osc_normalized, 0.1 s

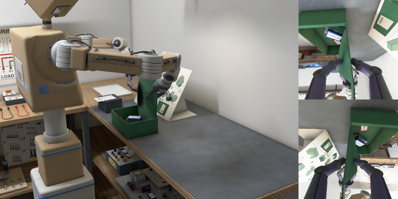R 465 -120 180, 3 74 -68, -100 3 -1, 17, tips 0 -14 145, 0 20 146. L 473 46 180, -3 -73 -68, 100 -5 2, 17, tips 0 13 145, 0 -21 145. Base. Camera -289 -1464 659, 45 84 -30, 88 -48 -2

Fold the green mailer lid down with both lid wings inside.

[-0.002, 0.000, -0.005, -0.003, -0.007, -0.004, 0.97, 0.000, 0.006, -0.002, 0.000, -0.010, -0.004, -0.005, -0.001, -0.008, 0.005, -0.010, -0.003, 0.99, 0.000, -0.009, -0.004, 0.000, 0.012, -0.004, 0.000, 0.000, 0.000]
